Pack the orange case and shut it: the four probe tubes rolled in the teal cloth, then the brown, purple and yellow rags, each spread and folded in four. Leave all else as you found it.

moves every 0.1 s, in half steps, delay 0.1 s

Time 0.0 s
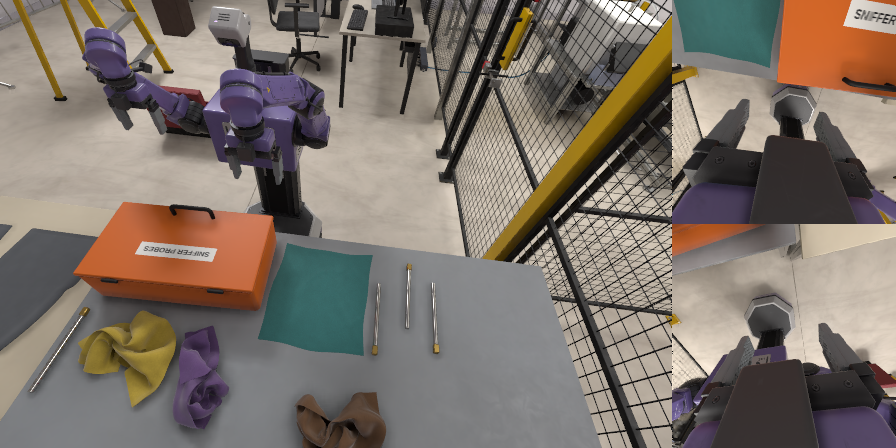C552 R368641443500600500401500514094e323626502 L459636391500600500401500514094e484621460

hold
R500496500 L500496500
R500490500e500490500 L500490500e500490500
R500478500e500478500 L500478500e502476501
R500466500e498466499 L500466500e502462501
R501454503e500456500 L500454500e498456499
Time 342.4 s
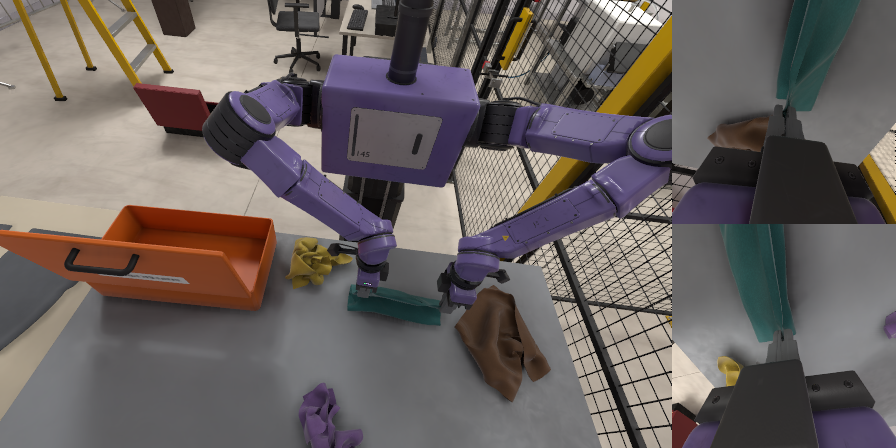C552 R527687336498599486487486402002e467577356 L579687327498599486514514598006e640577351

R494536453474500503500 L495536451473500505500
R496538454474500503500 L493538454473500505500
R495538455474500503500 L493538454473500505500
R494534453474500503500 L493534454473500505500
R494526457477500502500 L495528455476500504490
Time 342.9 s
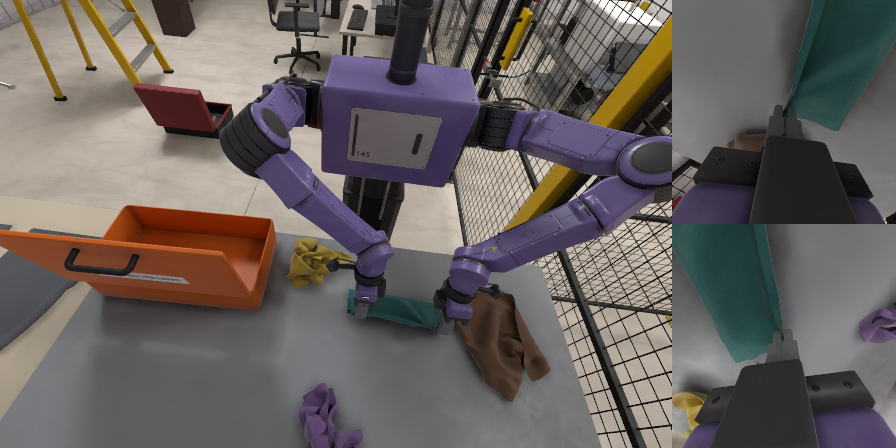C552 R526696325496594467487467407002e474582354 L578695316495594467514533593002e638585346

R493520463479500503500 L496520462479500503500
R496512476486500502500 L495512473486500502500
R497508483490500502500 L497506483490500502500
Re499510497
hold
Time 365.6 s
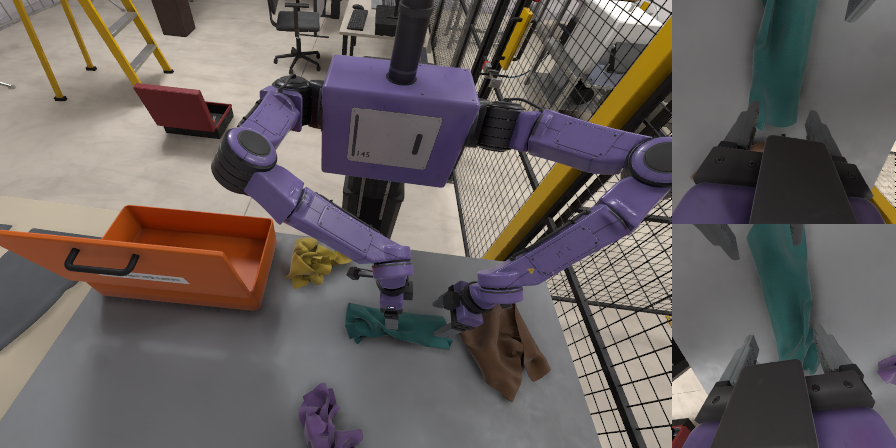C552 R546685328519598497486500401079e466590353 L574692325470595504514500599067e649587354

hold
L496500503
hold
hold
hold
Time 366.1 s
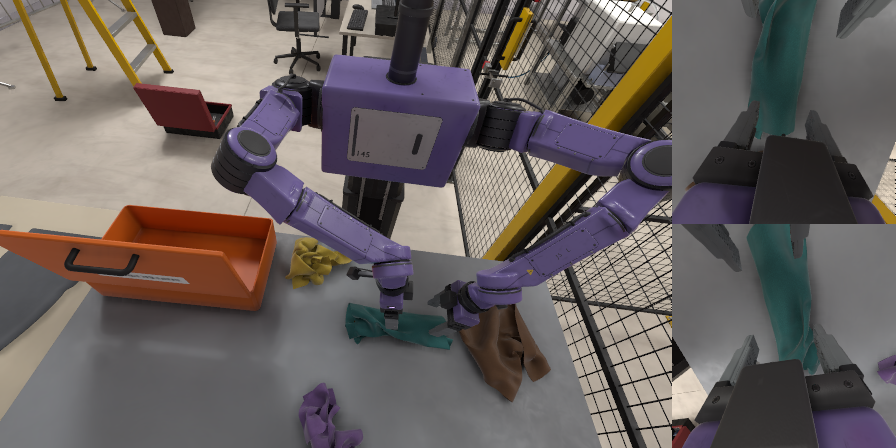C552 R546685328519598497486500401079e466590353 L573692325466594504514500599067e649588354

hold
L500502500
L500506500
L500510500
L500512500
L498512499
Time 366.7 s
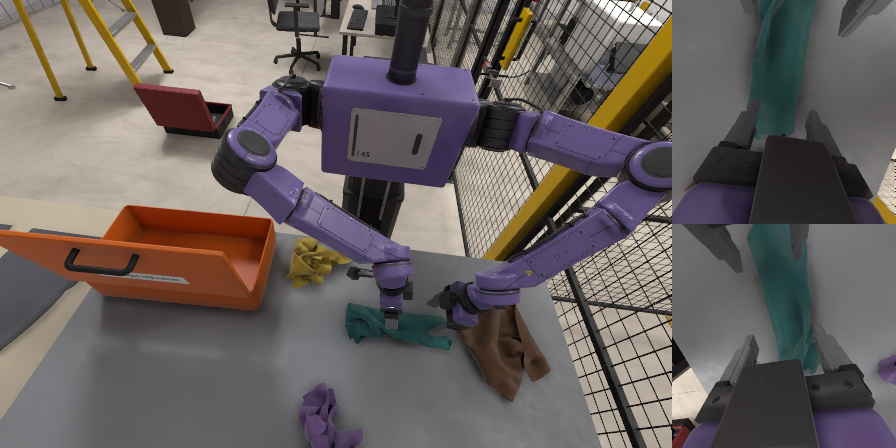C552 R546685328519598497486500401079e466590353 L572693325466594504514500599067e648589353

L498514499500500500496
L498514499
L499514502
L499512502
L499512502
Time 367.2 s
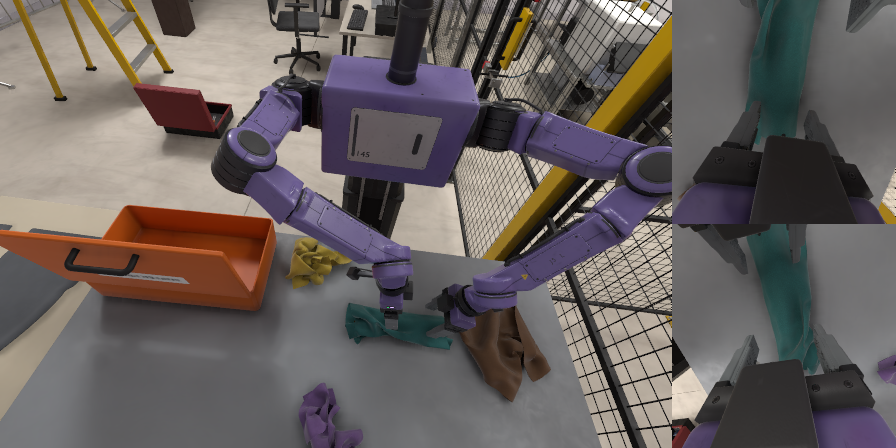C552 R546685328519598497486500401079e466590353 L572696325466594505514500599063e647590352

L500514500502500501500
L500514500
L500514500
L500512500
L500514500
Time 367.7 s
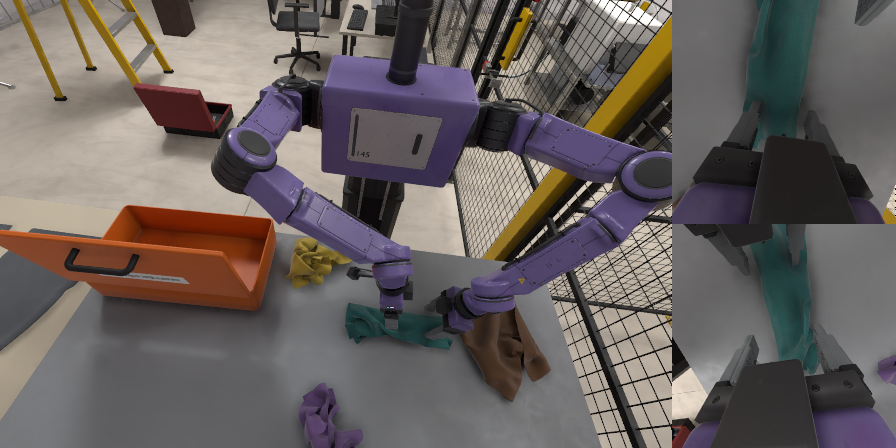C552 R546685328519598497486500401079e466590353 L572699325466594505514499599063e646591351

L500512500
L498510499
L500508500
hold
L500500500
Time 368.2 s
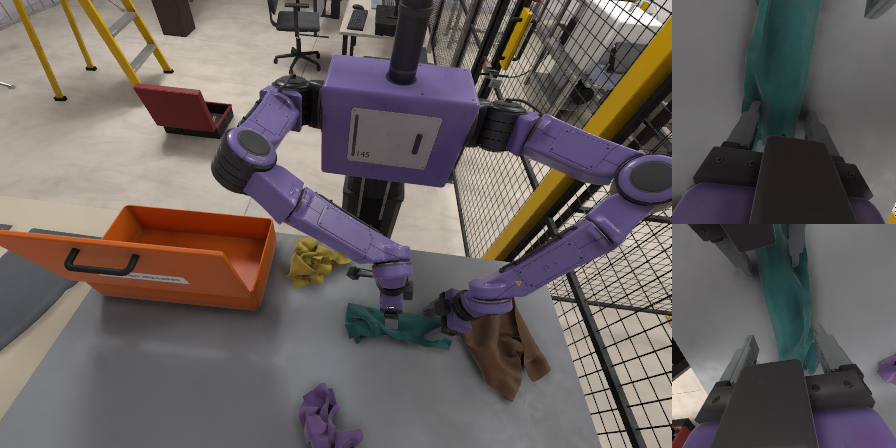C552 R546685328519598497486500401079e466590353 L572701325466594505514500599063e645592350

hold
L500500500
hold
hold
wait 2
L501500503500500500479
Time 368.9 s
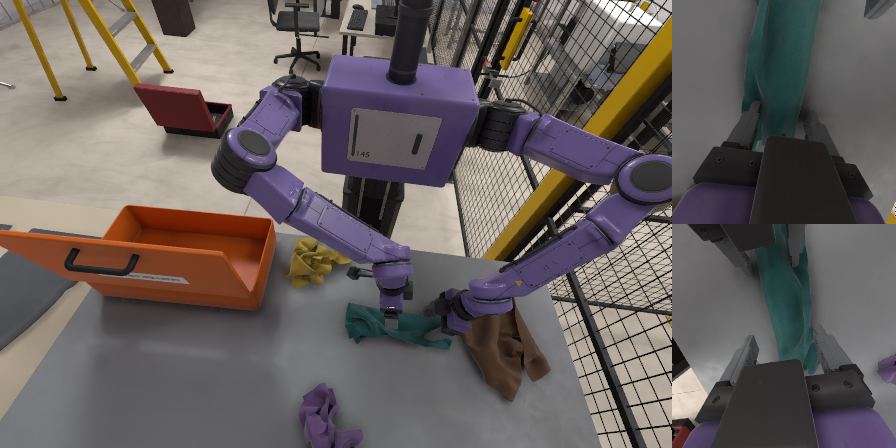C552 R546685328519598497486500401079e466590353 L572701325466594505514500599063e645592350

L501500503498500499460
L500500504498498499473
L501506507500500500490
L500508504500500500490
L500506500501500498491
